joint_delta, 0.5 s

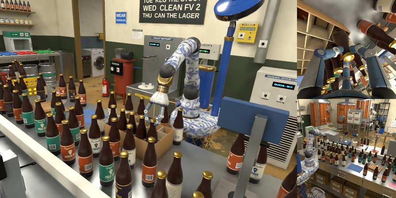R joints -5 14 0 103 -1 43 4, 567 37 217, 35 2 -94, 94 1 35, 22, tips 0 -17 145, 15 8 146, -20 11 146. Torso joints 585. Base. Camera 1250 480 632, -77 -54 -34, -59 80 5

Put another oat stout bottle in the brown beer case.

R500500500500500500500513t500492500i508505500m494504499 B500500500
